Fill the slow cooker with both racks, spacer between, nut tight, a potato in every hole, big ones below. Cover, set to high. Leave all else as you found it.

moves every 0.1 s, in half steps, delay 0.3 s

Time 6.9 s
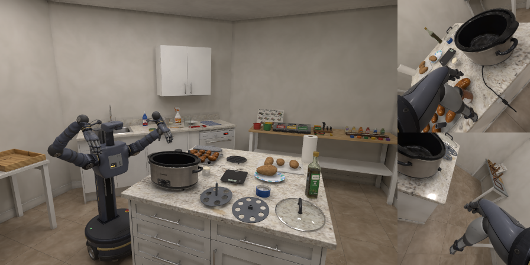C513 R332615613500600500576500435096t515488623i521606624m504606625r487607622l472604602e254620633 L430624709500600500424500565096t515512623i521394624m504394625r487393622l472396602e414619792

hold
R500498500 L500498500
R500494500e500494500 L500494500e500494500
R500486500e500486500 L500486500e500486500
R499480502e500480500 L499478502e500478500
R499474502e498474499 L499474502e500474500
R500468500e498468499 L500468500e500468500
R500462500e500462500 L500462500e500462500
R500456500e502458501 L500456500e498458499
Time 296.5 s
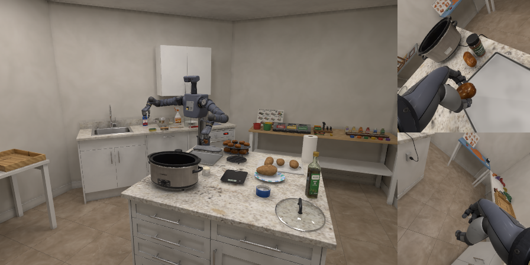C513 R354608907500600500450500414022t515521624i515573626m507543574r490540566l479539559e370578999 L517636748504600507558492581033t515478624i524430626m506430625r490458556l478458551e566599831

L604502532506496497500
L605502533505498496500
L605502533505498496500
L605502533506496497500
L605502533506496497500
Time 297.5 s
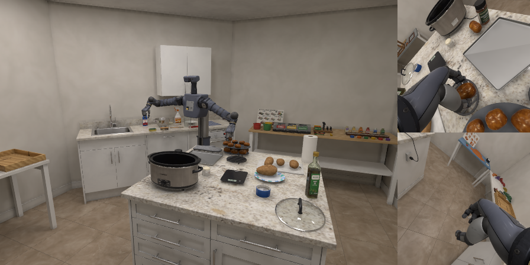C513 R354608907500600500450500414022t515521624i515573626m507543574r490540566l479539559e370578999 L573635766509599514553483583033t515478624i524430626m506430625r490458556l478458551e586602853

L602506531505496496500
L591528530506496494500
L576548525507496495500
L549564515
L522568506504498498500
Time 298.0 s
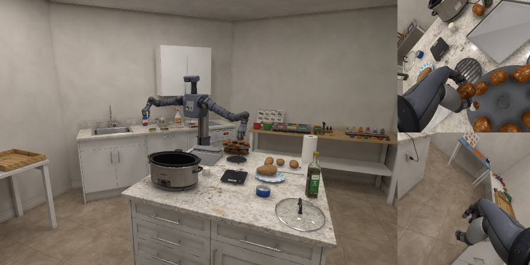C513 R354608907500600500450500414022t515521624i515573626m507543574r490540566l479539559e370578999 L601636774511598519550478584033t515478624i524430626m506430625r490458556l478458551e590600858

L507558504
L502540501t501486497i499507498m500506498r500499499
L500520500t500495499i500502499m500502499r500499500
Lt500501500i500499500m500499500r500501500
L499500502t500502500i500498500m500498500r500501500
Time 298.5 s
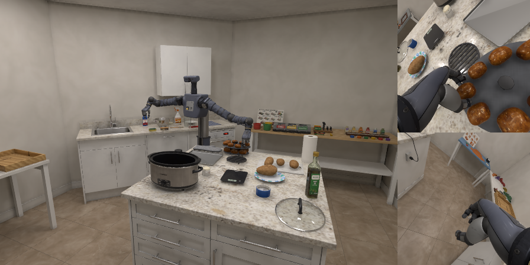C513 R354608906500600500450500414022t515521624i515573626m507543574r490540566l479539559e370578999 L611652777512597523547474584033t515478624i524430626m506430625r490458556l478458551e589602857

Lt500503500i500497500m500497500
Lt500504500i500496500m500496500
Lt500504500i500495500m500495500r500501502l501502502
Lr500501506l501502503
Lt501500500m500498500r500501505l501502506
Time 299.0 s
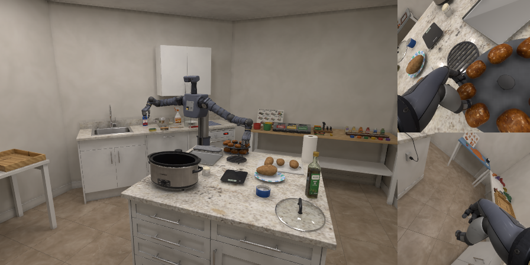C513 R354608907500600500450500414022t515521624i515573626m507543574r490540566l479539559e370578999 L610654777512597523547474584039t515481624i524427625m506427625r490458556l478458551e588603857

Lt500499500i499498500l500501505
L500498500r500500502
L500484500r500500502l500500502
L500464500i500501500r500500502l500500502e510484506
L496438502497496501500r500500502
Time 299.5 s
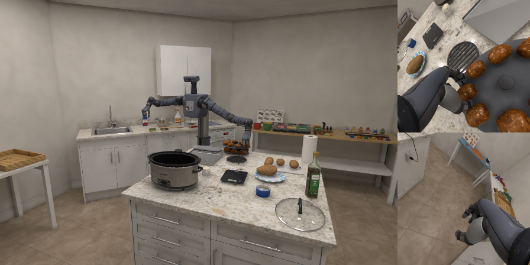C513 R354608907500600500450500414022t515521624i515573626m507543574r490540566l479539559e370578999 L610654777512597523547474584045t515483624i524423625m506423626r490460562l479461557e589603857

L492420509496492502500t500499500i501500500m500501500r500500503
L483416522492484502500t501500500i500501500
L472422532489474503500t500499500
L459448550484464504500
L447478564478456506500m500501500
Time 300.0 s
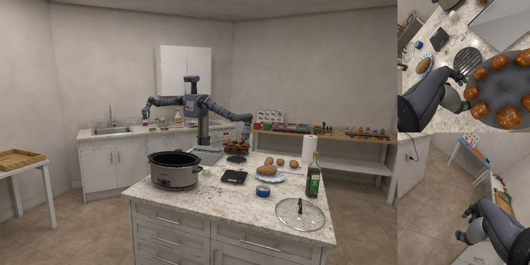C513 R354608907500600500450500414022t515521624i515573626m507543574r490540566l479539559e370578999 L609639778510597521544477587045t515483624i524423625m506423626r490460565l478461559e591600860

L446510566477454508500t500495499i500502499m500503499r500500499
L453530554480460507500t500499500i500501500m500501500r499500500
L467538534488474505500r499500500
L482534515495486501500r500500501
L494522503m500499500
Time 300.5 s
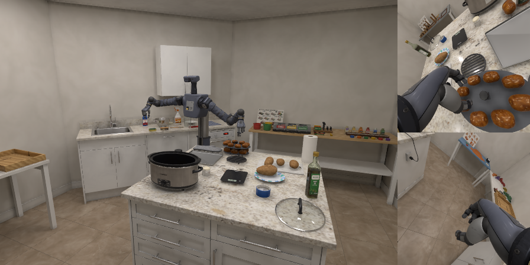C513 R354608907500600500450500414022t515521624i515573626m507543574r490540566l479539559e370578999 L597632793502600504510496599040t515480624i523425625m506426625r490460566l478461559e590615881

hold
hold
hold
L499514502
L501532503t501494499i500503499m500503499r500500499
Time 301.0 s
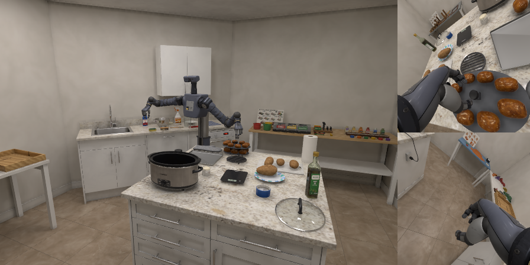C513 R354608906500600500450500414022t515521624i515573626m507543574r490540566l479539559e370578999 L593637795500600500500500600042t515481624i523425625m506425625r490460567l478461559e584623890

L501544503t500497500i500503500m500503500
L500546500t501490499i500505500m500505499l501500499
L500540500t500501501i500501501m500501501l501500500
L499530502t500493499i500503500m500504499r500500499
L499514502t499504500i500499500m500499500r500500501l500500501
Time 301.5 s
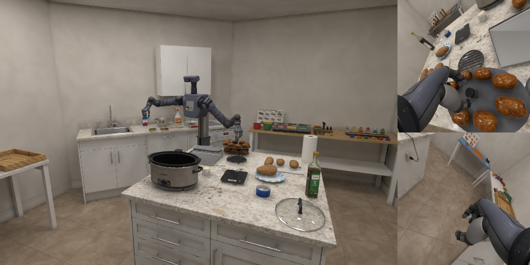C513 R354608907500600500450500414022t515521624i515573626m507543574r490540566l479539559e370578999 L593644796500600500500500600036t515478624i523427625m506427625r490460566l478461559e582625892

L500504500m500499500
Lr500500501
L500500500t500497501i500504500m500503501
Lm500504500
Li500505500m500505500
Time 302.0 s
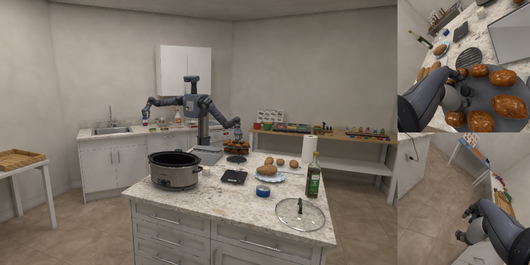C513 R354608907500600500450500414022t515521624i515573626m507543574r490540566l479539559e370578999 L593650796500600500500500600034t515477624i523428625m506428625r490460566l479461560e580627893

Lt500495500i500505500m500505500
Lt500494500i500505500m500505500
Lt500499500i500505500m500501500
Lt501488496i499505498m500505497r500500498l500500499
Lt502475491i498511496m499511495r500500497l500500497
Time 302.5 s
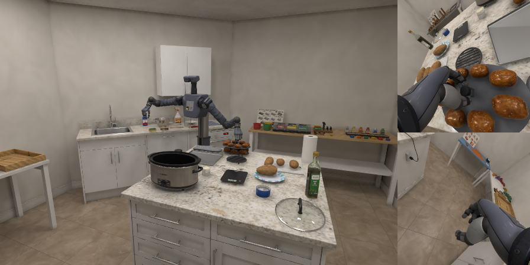C513 R354608907500600500450500414022t515521624i515573626m507543574r490540566l479539559e370578999 L593650796500600500500500600025t515473625i524434626m506433626r490460566l479461560e580627893

Lt504465485i498515494m499516493l501500497
Lt503467486i498516495r500500497
L501496498t503471488i498515495m500514494r500500497l501499497
L501484498t501476492i498512497m500512496
L501468498t501473490i498514496m500513495r500500497
L501456498t501470488i498516495m500515494r500500497l500500498
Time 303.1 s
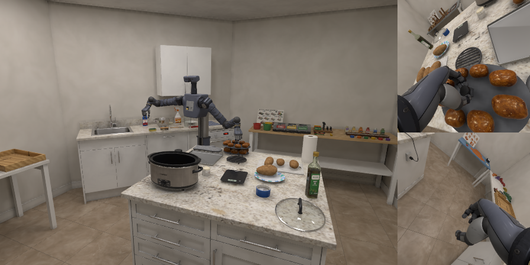C513 R354608907500600500450500414022t515521624i515573626m507543574r490540566l479539559e370578999 L593650796500600500500500600020t516470624i524435625m505435625r490460563l479461557e580627894

L498450499t503468486i498517494m500516492l500500498
L495448504r500499497l500500498
Lm499517492l500499498
Li497516494
hold
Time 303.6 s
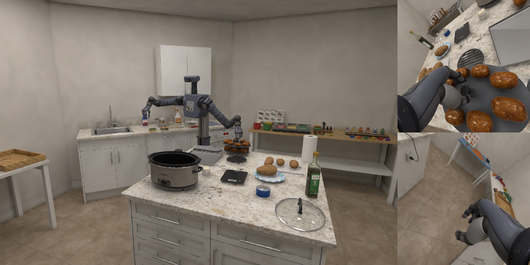C513 R354608906500600501450500414022t515521624i515573626m507543574r490540566l479539559e370578999 L594645795500600501500499600020t515470624i524435626m507434626r490460559l479460553e582625892

Lr499499499l500499499
hold
L497482505
L493480508r500498499
hold
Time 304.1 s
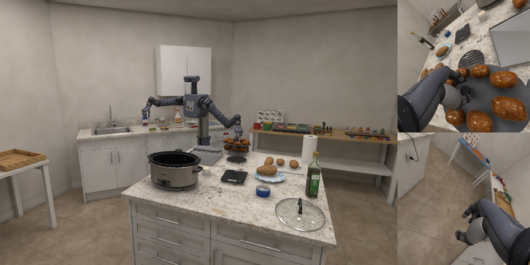C513 R354608906500600501450500414022t515521624i515573626m507543574r490540566l479539559e370578999 L594643795500600501500499600020t516470624i524435626m506434626r490459557l478458551e582625892

hold
hold
hold
hold
hold
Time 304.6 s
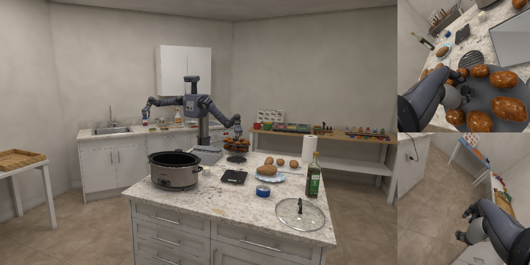C513 R354608906500600501450500414022t515521624i515573626m507543574r490540566l479539559e370578999 L593642796500600501500499600020t516470624i524435626m506434626r490457556l478458551e582625892

hold
hold
hold
hold
L498472503
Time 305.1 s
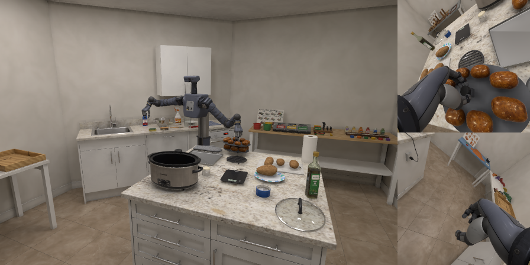C513 R354608906500600501450500414022t515521624i515573626m507543574r490540566l479539559e370578999 L593642796500600501500499600020t516470624i524435626m506434626r490457556l478458551e582625892

L498458503
L498442503
L497434505
L497424505
L497418505
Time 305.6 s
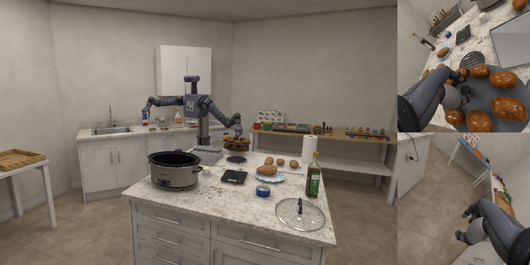C513 R354608906500600501450500414022t515521624i515573626m507543574r490540566l479539559e370578999 L593639796500600501500499600020t516470624i524435626m506434626r490457556l478458551e583624891

L497416505
L497416505
L498416503
L498416503
L497416505
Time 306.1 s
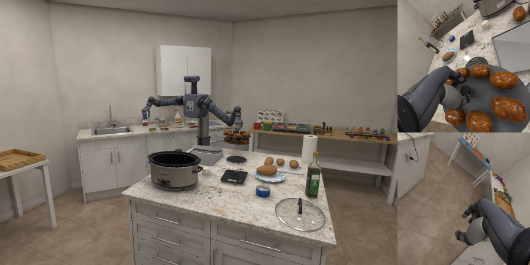C513 R354608906500600501450500414022t515521624i515573626m507543574r490540566l479539559e370578999 L593621796500600500500500600020t516469624i524435626m506434626r490457556l478458551e588618886

L497418505
L497426505
L497436505
L497448505
L497460505
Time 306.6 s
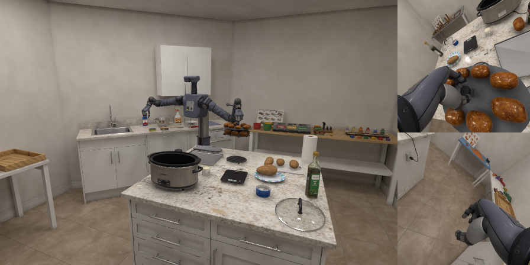C513 R354608906500600501450500414022t515521624i515573626m507543574r490540566l479539559e370578999 L593602796500600500500500600020t516469624i524435625m506434626r490457556l478458551e593609878

L497472505
hold
hold
hold
hold
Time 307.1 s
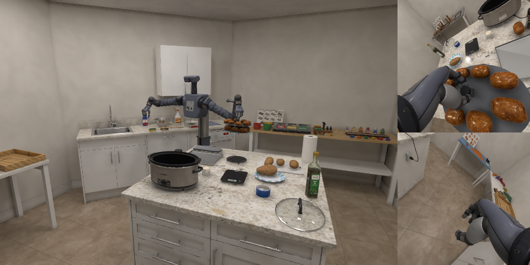C513 R354608906500600501450500414022t515521624i515573626m507543574r490540566l479539559e370578999 L593595796500600501500499600020t516469624i524435625m506434626r490457556l478458551e594605873

hold
hold
L496484507
hold
hold
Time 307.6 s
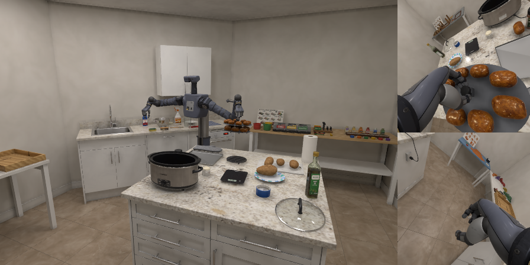C513 R354608906500600501450500414022t515521624i515573626m507543574r490540566l479539559e370578999 L593595796500600501500499600020t516470624i524435626m506434626r490457556l478458551e594605873

hold
hold
hold
hold
hold
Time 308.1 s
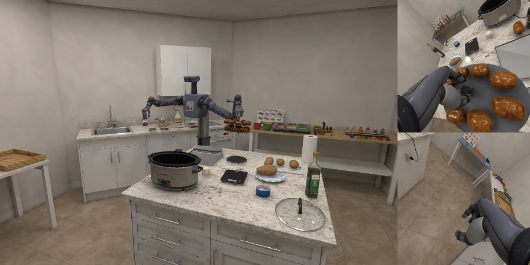C513 R354608906500600501450500414022t515521624i515573626m507543574r490540566l479539559e370578999 L593595796500600501500499600020t517469624i524435626m506433626r490457556l478458551e594604873

hold
hold
hold
hold
hold
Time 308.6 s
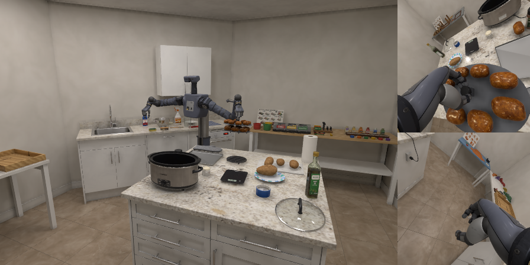C513 R354608906500600501450500414022t515521624i515573626m507543574r490540566l479539559e370578999 L593595796500600501500499600020t517469624i524435626m506433626r490457556l478458551e594604873

hold
hold
hold
B500500499
hold
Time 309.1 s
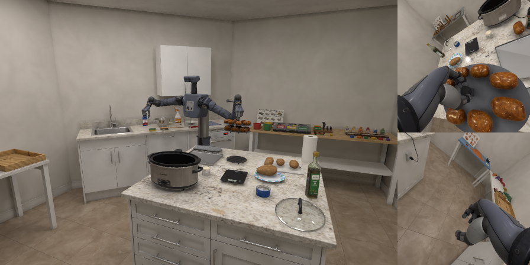C513 R354608906500600501450500414022t515521624i515573626m507543574r490540566l479539559e370578999 L593595796500600501500499600020t517469624i524435626m506433626r490457556l478458551e594604873

B500500498
B500500497
B500500496
B500500495
B500500495
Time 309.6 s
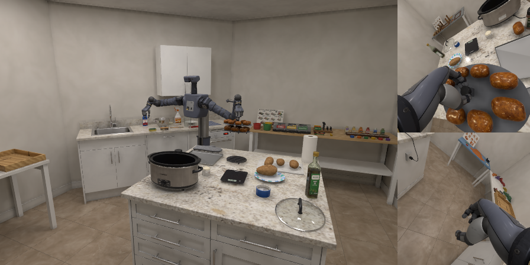C513 R354608907500600501449500414022t515521624i515573626m507543574r490540566l479539559e370578999 L593595796500600501501499600020t517469624i524435626m506433626r490457556l478458551e594604873

B500500495
B499500495
L497486505497500501500 B499500494
B500500494
B500500493
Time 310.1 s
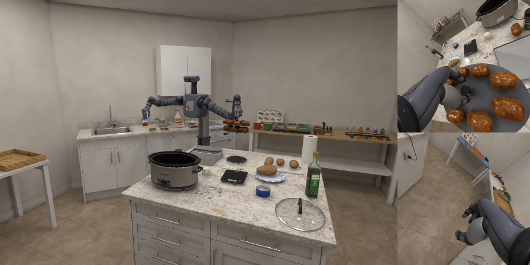C513 R353608909500600501448500415022t515521624i515573626m507543574r490540566l479539559e371578999 L590595794500600501502499600020t517469624i524435625m506433626r490457556l478458551e593604871

B500500492
B500500492
B500500492
B499500492
B499500492
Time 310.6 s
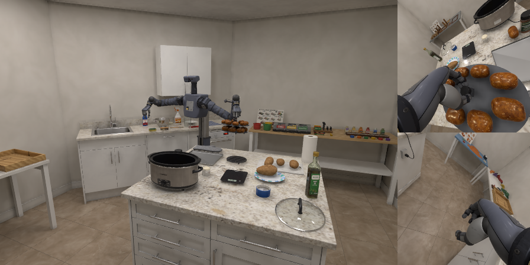C513 R353608913500600501446500416022t515521624i515573626m507543574r490540566l479539559e373578999 L586595792500600500505500600020t517469624i524435625m506433626r490457556l478458551e591605869

B500500492
B500500491
B500500491
B500500491
B500500491
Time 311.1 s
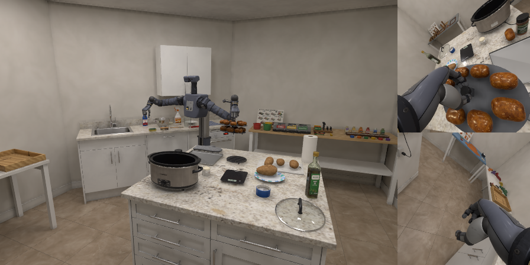C513 R352608918500600501443500418022t515521624i515573626m507543574r490540566l479539559e375578999 L582595789500600500508500600020t517469624i524435625m506433626r490457556l478458551e589605867

B499500491
B499500491
B500500491
B500500492
B500500492
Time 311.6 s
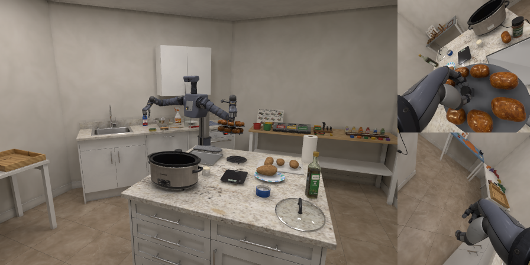C513 R351608923500600501440500420022t515521624i515573626m507543574r490540566l479539559e378578999 L576595787500600500512500599020t517469624i524435625m506433626r490457556l478458551e586605864

B500500492
B499500492
B499500492
B500500493
B500500494
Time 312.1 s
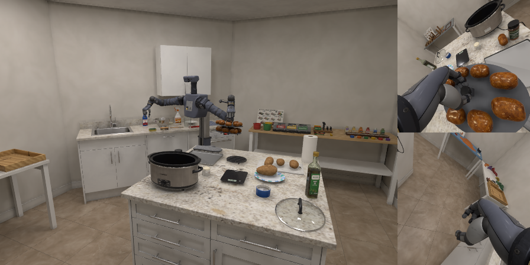C513 R350608928500600501438500422022t515521624i515573626m507543574r490540566l479539559e380578999 L571595784500600500515500599020t517469624i524435625m506433626r490457556l478458551e583605861

B500500494
B500500494
B500500494
B500500495
B500500496
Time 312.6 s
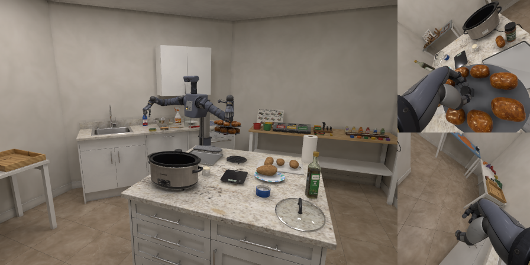C513 R350608931500600501436500423022t515521624i515573626m507543574r490540566l479539559e382578999 L567595783500600500517500599020t517469624i524435625m506433626r490457556l478458551e581605859

B499500497
B499500497
B500500498
B500500498
hold
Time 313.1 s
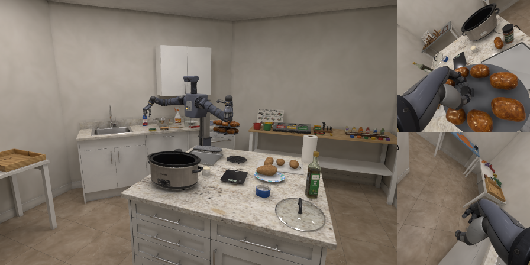C513 R350608934500600501434500425022t515521624i515573626m507543574r490540566l479539559e384578999 L565595782500600500519500598020t517469624i524435625m506433626r490457556l478458551e580605857

hold
hold
B500500499
hold
B500500498
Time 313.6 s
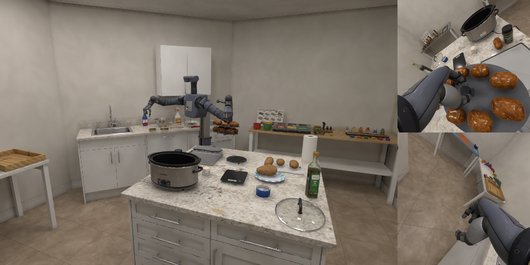C513 R350608935500600501434500425022t515521624i515573626m507543574r490540566l479539559e385578999 L564595781500600500519500598020t517469624i524435625m506433626r490457556l478458551e579605857

B500500497
B500500496
B500500496
B500500496
B500500495
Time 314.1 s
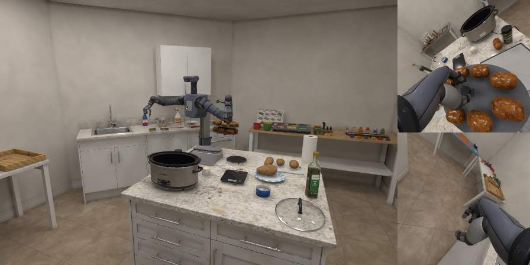C513 R350608936500600501434500425022t515521624i515573626m507543574r490540566l479539559e385578999 L563595781500600500520500598020t517469624i524435625m506433626r490457556l478458551e579605856

B500500494
B500500494
B500500494
B500500493
B499500492
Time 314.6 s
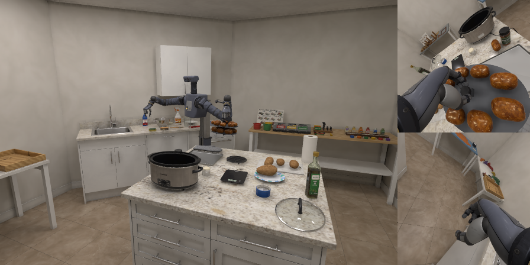C513 R350608939500600501432500427022t515521624i515573626m507543574r490540566l479539559e387578999 L560595780500600500522500598020t517469624i524435625m506433626r490457556l478458551e577605855

B499500492
B500500492
B500500492
B500500492
B500500491
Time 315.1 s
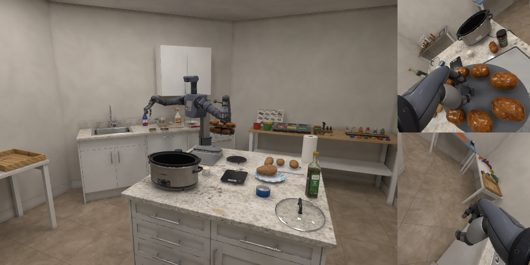C513 R350608943500600501430500428022t515521624i515573626m507543574r490540566l479539559e389578999 L555595778500600500525500597020t517469624i524435625m506433626r490457556l478458551e575605853

B499500491
B499500491
B500500492
B500500491
B499500491
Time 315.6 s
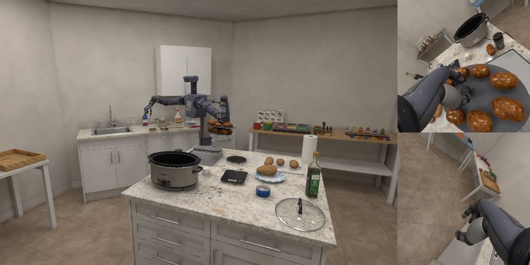C513 R350608948500600501428500431022t515521624i515573626m507543574r490540566l479539559e392578999 L550595776500600500528500596020t517469624i524435625m506433626r490457556l478458551e572605851

B499500491
B500500492
B500500492
B500500492
B500500492
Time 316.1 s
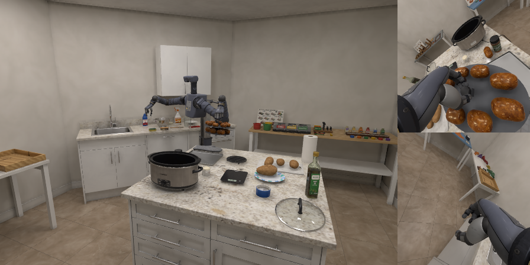C513 R350608953500600501426500433022t515521624i515573626m507543574r490540566l479539559e396578999 L544595775500600500531500595020t517469624i524435625m506433626r490457556l478458551e569605848

B500500492
B499500492
B499500493
B500500494
B500500494
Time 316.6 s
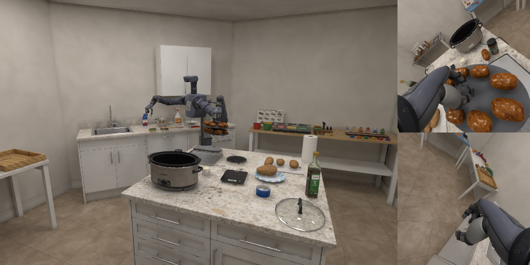C513 R350608957500600501424500436022t515521624i515573626m507543574r490540566l479539559e399578999 L539595774500600500534500594020t517469624i524435625m506433626r490457556l478458551e566605846

B500500494
B500500495
B500500496
L500506507t501483492i499509497m500510496 B500500496
Li499510497 B500500497
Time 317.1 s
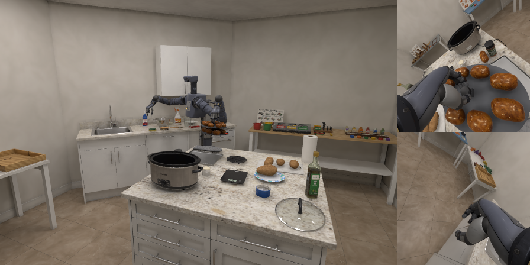C513 R351608961500600501422500437022t515521624i515573626m507543574r490540566l479539559e401578999 L535595773500600500536500593019t517468624i524436625m506433626r490457556l478458551e564605845

L500496496500500500500t498512507i501498503m501496506r500503510l501503509 B500500501
Lt498511506i501499502m500497505
Lt498508505i501501501m500499503r500502509
Lt499500502i500504500m500504501
L501500503i500505500m500505500
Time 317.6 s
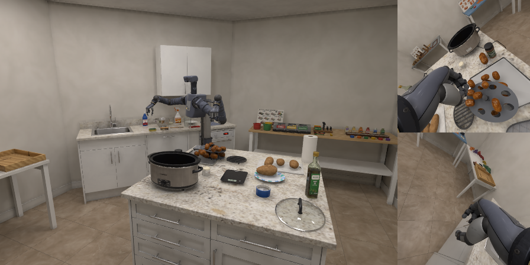C513 R351608963500600500422500438022t515521624i515573626m507543574r490540566l479539559e402578999 L533593773500600499537501593000t517454621i523443625m506446623r490459560l479460555e562604844

Lt500497500i500505500
Lt500496499i500502500m500502499
Lt502483493i498507497m499508496r500500498l500500498
Lt503471486i497512494m499514492r500500497l500500497
Lt504467483i496515493m498516491l501500497
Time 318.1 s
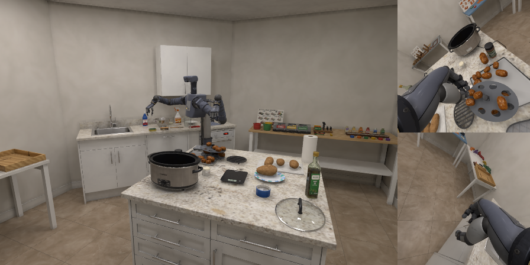C513 R351608963500600500422500438022t515521624i515573626m507543574r490540566l479539559e402578999 L534593773500600499537501593000t515458625i524447626m506448626r490460566l479461560e563604844

Lt504470484r500500497l501499497
Lt504475485i496514493m500511493r500500497
Li498516492l500500498
Lt502476484m498510493r500500497l500500498
Li498515493m497510494l500500498
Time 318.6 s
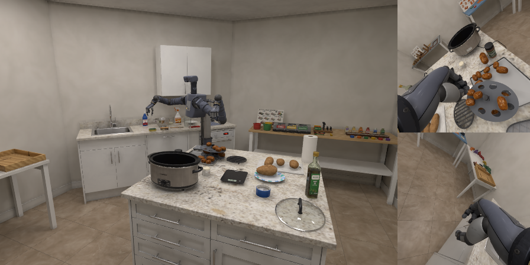C513 R351608963500600500422500438022t515521624i515573626m507543574r490540566l479539559e402578999 L534593773500600499537501593000t516451622i522445626m506453623r490460562l479461556e563604844

Lt500480487i496511495m497509495r500499497l500499498 B500500501
Lt498488492i497506498m496504498r500499497l500499498 B500500509
Lt496496497i497501500m497500501l500499498 B500500524
R501500498 L503500499t495504500i499498501m497495503r500499497l500499498 B500500541
L505502499t497506501r499499499l500499499 B500500555
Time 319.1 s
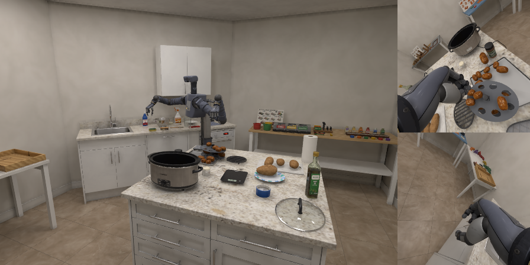C513 R351608962500600500422500438022t515521624i515573626m507543574r490540566l479539559e402578999 L534593773500600499536501593000t518451621i527448625m507454623r490459558l479460553e563604844

R503498495 Li500499501r499499501l500500501 B500500563
Lr500500503l500501502 B500500567
L502500501r500500503l501501503 B500500566
L501498503i499501499 B500500560
L499498502i499502499r500500502 B500500549
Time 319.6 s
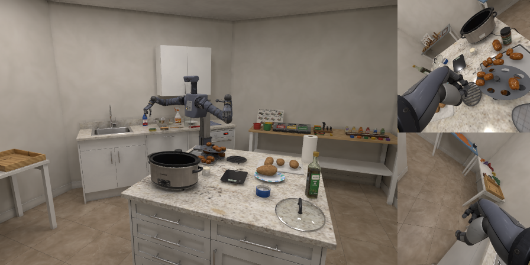C513 R351608934500600500435500424022t515521624i515573626m507543574r490540566l479539559e387578999 L566593783500600499519501598000t516453620i526445626m504453624r490458557l478459551e579604855

Ll500500501 B500500534
B500500518
R496502502 L496498500
L494498499
R498500503
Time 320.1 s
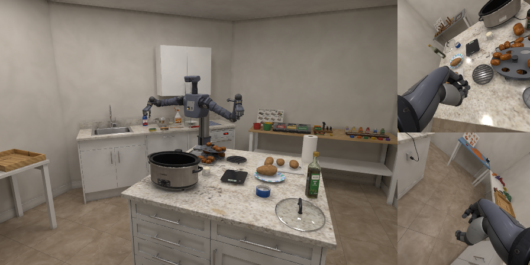C513 R356608907500600501450500414022t515521624i515573626m507543574r490540566l479539559e372578999 L596593798500600499500501600000t516454620i525446626m504452624r490458560l479460554e596604874

hold
Li499502499
hold
hold
hold
